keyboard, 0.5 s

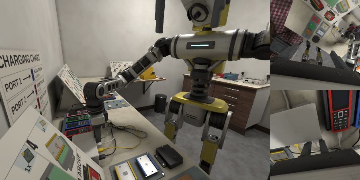R -152 341 437, 0 100 0, -44 0 90, 25. L 104 -67 294, 0 100 0, -73 0 68, 110. Base. Camera 380, 1 28 96, 100 -2 0

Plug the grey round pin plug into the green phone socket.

R> a1 r29 w9 e8 x2
